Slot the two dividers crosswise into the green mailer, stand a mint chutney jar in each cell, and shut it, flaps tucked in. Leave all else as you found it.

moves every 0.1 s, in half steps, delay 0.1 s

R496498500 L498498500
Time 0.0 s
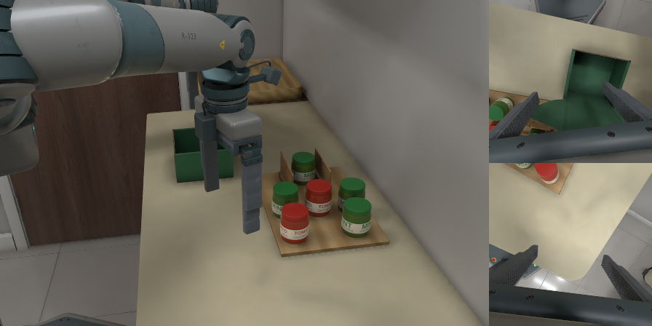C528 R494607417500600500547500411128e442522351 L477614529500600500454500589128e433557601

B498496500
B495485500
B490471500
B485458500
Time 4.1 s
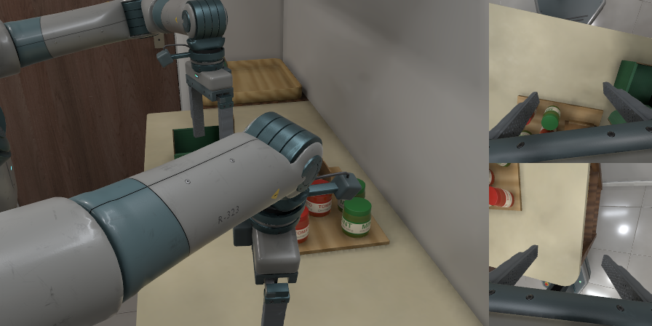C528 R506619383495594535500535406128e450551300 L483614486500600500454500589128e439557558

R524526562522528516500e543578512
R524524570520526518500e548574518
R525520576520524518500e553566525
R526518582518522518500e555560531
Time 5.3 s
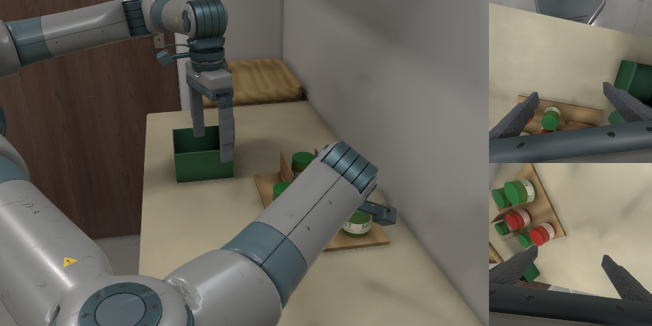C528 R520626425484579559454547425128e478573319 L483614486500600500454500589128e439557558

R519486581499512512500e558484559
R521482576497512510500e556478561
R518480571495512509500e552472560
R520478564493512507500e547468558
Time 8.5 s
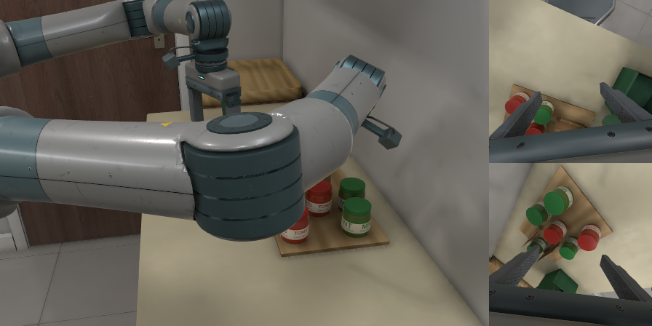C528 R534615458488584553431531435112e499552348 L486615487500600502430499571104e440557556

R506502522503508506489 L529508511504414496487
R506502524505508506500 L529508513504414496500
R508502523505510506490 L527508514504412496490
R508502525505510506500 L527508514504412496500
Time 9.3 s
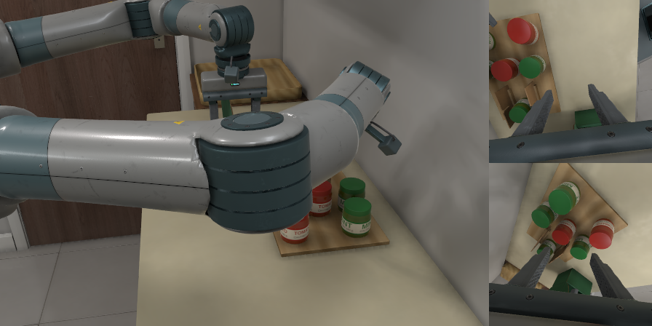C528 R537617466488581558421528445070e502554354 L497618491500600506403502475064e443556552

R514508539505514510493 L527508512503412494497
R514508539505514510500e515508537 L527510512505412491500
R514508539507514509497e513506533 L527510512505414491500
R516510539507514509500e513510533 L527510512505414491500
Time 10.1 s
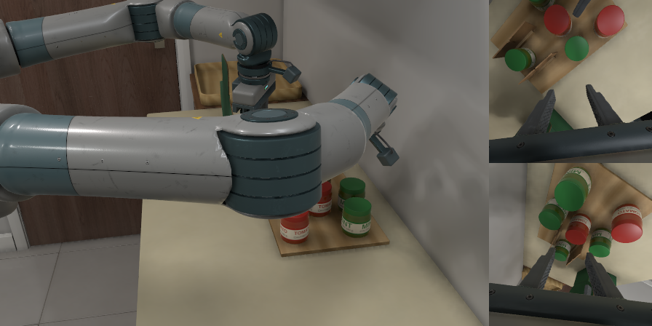C528 R543621479488575565410520461060e506558364 L507622494500599512473511404062e446556545

R513514537507514511496 L527510512505414489500
R513518535507516511500 L527510512505414488500
R511520535507516511494 L527510512505414488497
R511520533507514511500 L527510512505414486500
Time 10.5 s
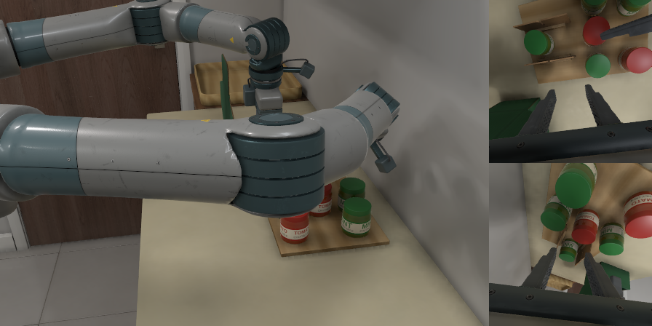C528 R546624485489572569406514470053e508561369 L513624496499599514525514404055e448557541

R509522533507514513496 L527510512505414486500
R511520529505514514500 L527510512505414486500
R509520527505512512497 L527510512505414486494
R508516525505512510500 L527512512505414486500
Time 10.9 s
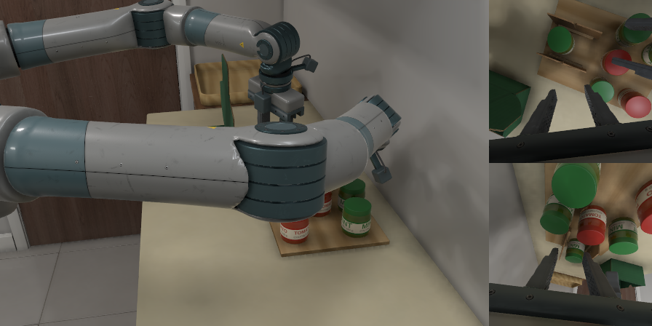C528 R548628490489568572403507478046e509566373 L518626498499599516570513429049e449559537

R506516522505510510497 L525512512505414486497
R506514518505510508500 L525512512505414486500
R503510516505508508497 L525510510507414485493
R503508514 L525510510507418485500
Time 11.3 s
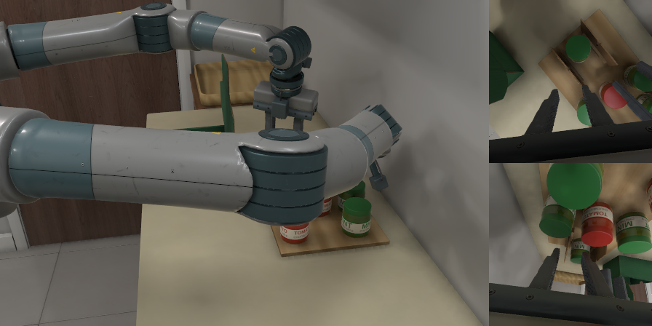C528 R550631494489566575401502484040e509569375 L523629500498598518596507473039e451560532

R503504510502504504500 L521508510505426486500
R501502506 L513506507503450490500
hold
R496498502
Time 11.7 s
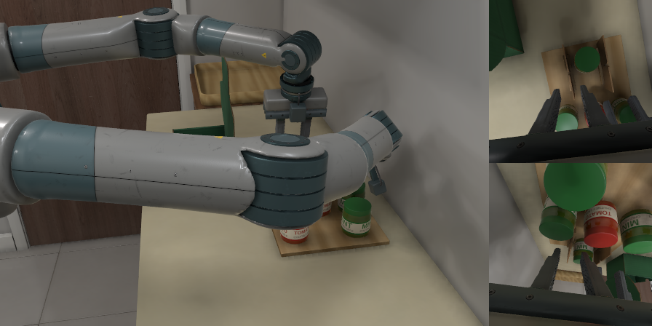C528 R551633496490564576401500486040e509570376 L527630502497598520599500513040e452561527

hold
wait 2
L496496502
L494494503
hold
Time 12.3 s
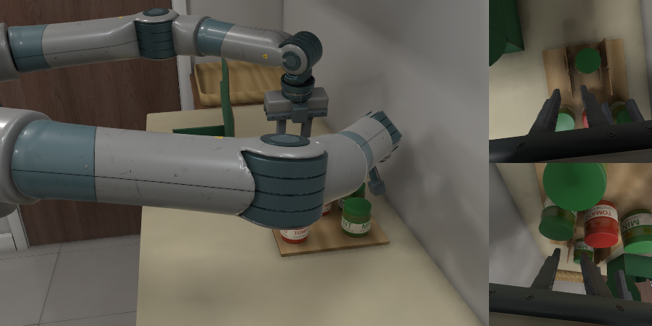C528 R551633496490564576401500486040e509570376 L527630502497598520599500514040e452561528

L494496503
hold
hold
hold
R495512514 L496520504
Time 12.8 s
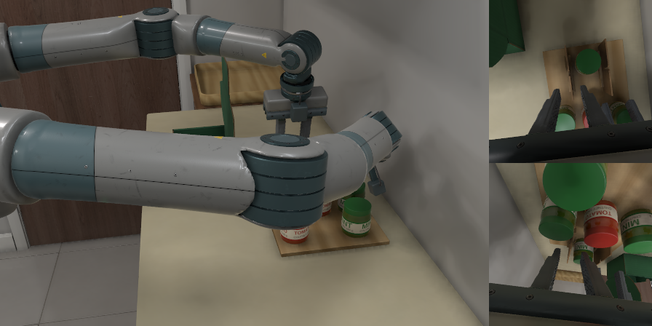C528 R551633496490564576401500486040e509570376 L527630502497598520599500514040e452561528

R493528531 L497542508
R492540545 L495560512
R492540549e507522556 L495562514
R492534543e504520548 L495552512
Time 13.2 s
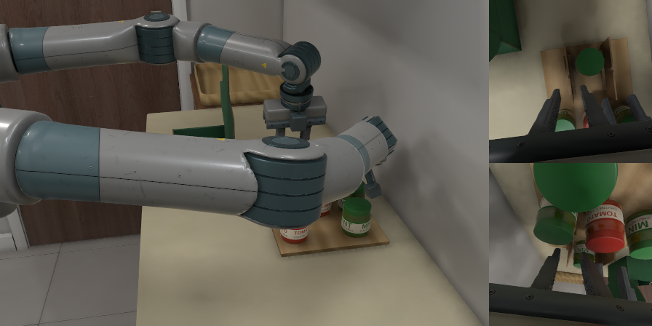C528 R550639502489564576401500486040e510574382 L527639504497598520599500514040e452566529

R491526535 L495542509
R494516523 L494526505
R495508514 L496516502
hold
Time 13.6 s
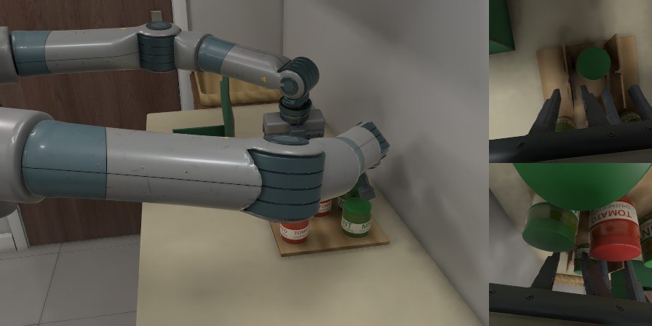C528 R549643506489564576401500486040e510576387 L526645504497598520599500514040e452570530

hold
hold
R496498500500500500460 L496498502500500500460
hold
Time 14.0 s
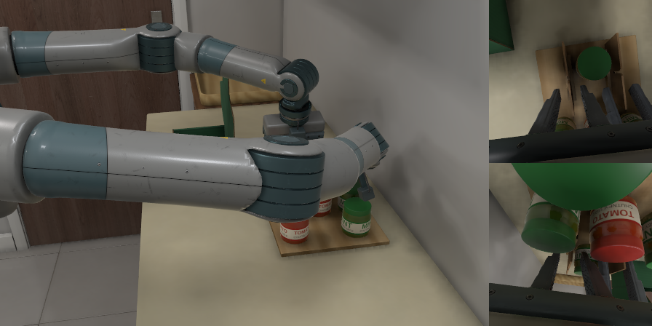C528 R549643507490564576401500486036e510576387 L526645505497598520599500514039e452570530

hold
hold
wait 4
R498464500 L496480500
R498428498502496496500 L496462500
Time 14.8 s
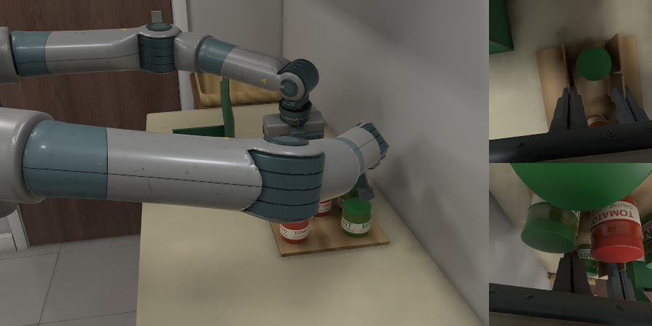C528 R549643507489564576401500486002e510575387 L526645505497598520599500514002e452570530

R503394494508474477500 L494438499498502496500
R507384485518450454500 L490428499495506492500
R512386477524428438500e500504500 L480432496491514485500
R514394473530418427500e501510510 L469444493486522475500e463470602
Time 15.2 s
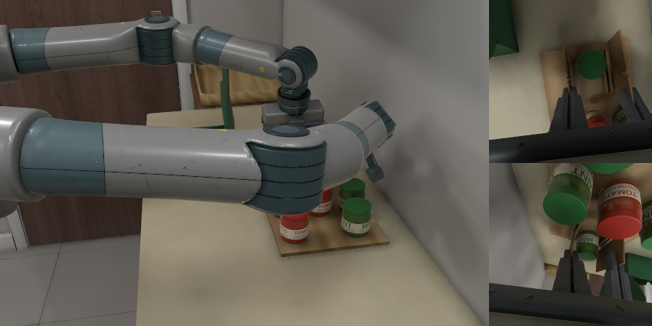C528 R550626505486562577406517470002e510571384 L526636504500598519599497512002e450563536

R508400473533414423500e502508520 L461456490481528468500e449480623
R498404474535412421500e502508526 L455462488479532464500e441490628
R479408472539414420500e502502520 L452468482477534464500
R465410469543416420500e501498508 L452474476478534462500
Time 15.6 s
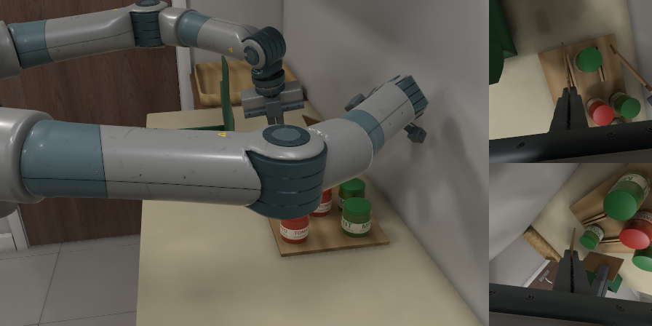C528 R552609500473556578449560439002e511572386 L520628503522597508598479496002e440560557

R443412469547418419500 L451480470480534462500
R425414471551420419500 L451486466482534459500
R403418473555422421500 L450492462484532459500
R389422472557422422500 L448498459484532459500
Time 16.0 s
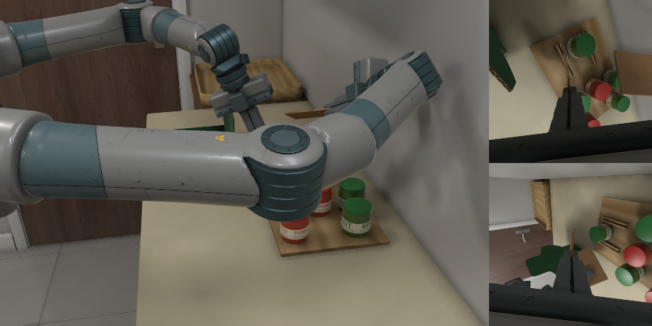C528 R542595495461550577513586451002e510572381 L512625498544590491588456481002e429565573

R385428472559422424500e493518470 L448498455486530457500
R389436472561424424500e496520482 L451496450486530455500
R403454477566426426500e495530492 L457490448488528455500
R418472479570430427500e496544502 L467480447490528455500
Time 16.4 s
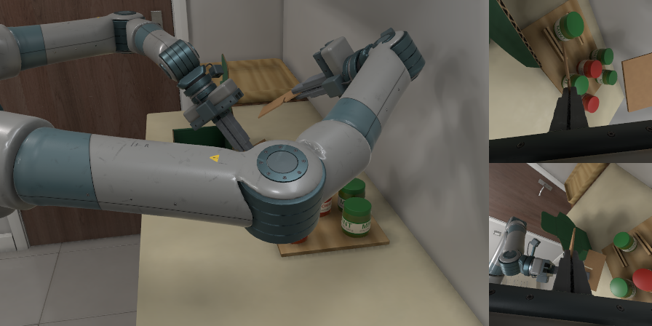C528 R524583490448545573564576499002e509576375 L504625490562574475569433471002e420576582

R438492482576432429500e495554511 L479466446492526455500
R450510482578434433500e496562522 L489456447492524457500
R453530486575438437500e492568525 L506444455493516465500e494528501
R449550493567446444500e490572525 L519438464496510476500
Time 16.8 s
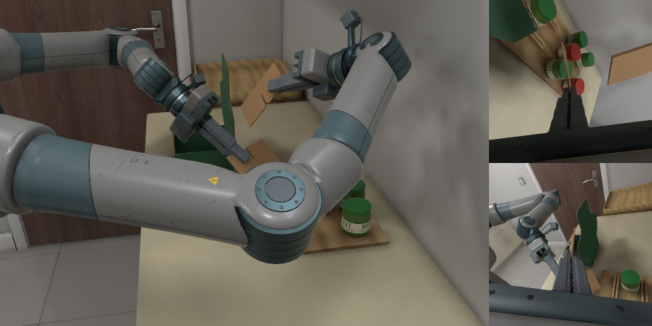C528 R514582487437537568577533554002e508586377 L501619481574555462544417466002e415585584

R446564503547464462500e487568513 L524438476497506488500
R451568509524480480500e486556503 L523450486
R465550509e490536501 L514470495
Re496514502 L506484497
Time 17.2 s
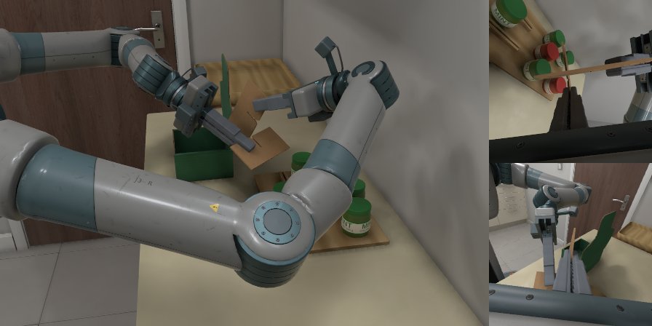C528 R505593487431534563568501574002e505596377 L505610476576549458537413466002e418581582

R492506503500500500500
hold
L496498500
hold
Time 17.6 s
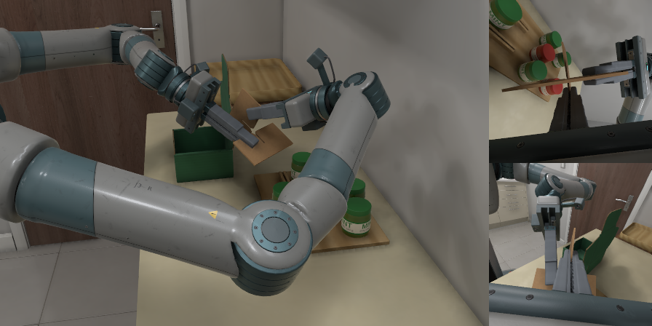C528 R504595487431534563567500574002e505596377 L506609476576549458537413467002e419580582

hold
R498498500 L496498502
R500500498 L496496504
R503502494 L493494509
R507506491 L487490511
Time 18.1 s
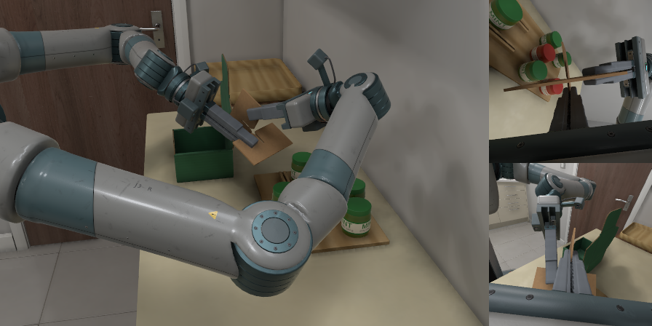C528 R505595487431534563568500574002e505596377 L505609477576549458537413467002e418580582

R513510487 L481486516
R514512483 L478482518
R518514480 L476482520
R516514480 L478482518
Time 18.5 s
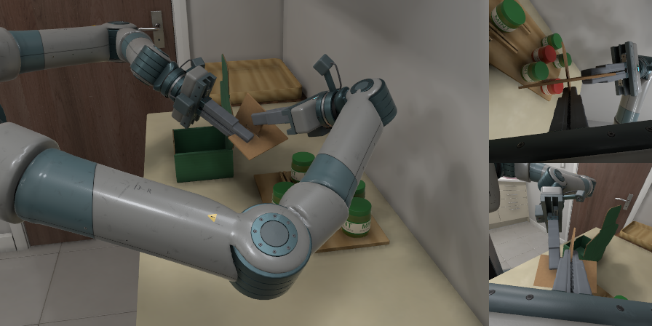C528 R507598484431534563568500574002e505597376 L502606480576549458537413467002e415579585

R513510485 L481486516
R509506491 L485488511
R504502496
R500500498500500498522
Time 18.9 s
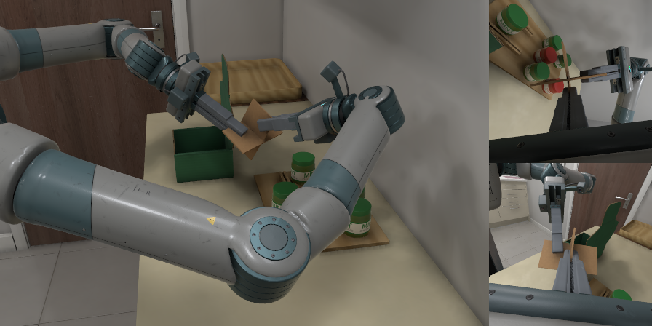C528 R510599482430534563567501574002e505597375 L500604482576549458537413467002e413578587

hold
R498498500
hold
hold
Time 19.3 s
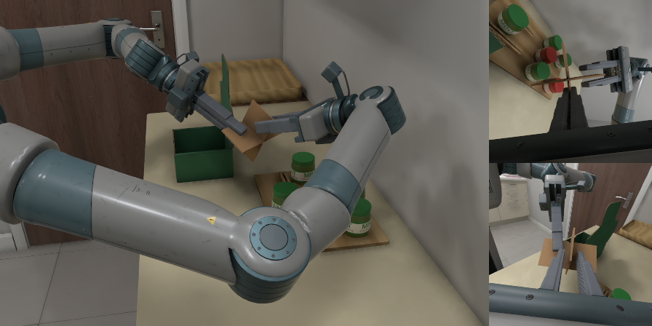C528 R510599482431535563568500574024e505597375 L500604482576549458537413466002e413577587

hold
hold
R518488482498502500500 L474508518502502500500e475498516
R541482468494506501503 L447518537508506501500e451490535
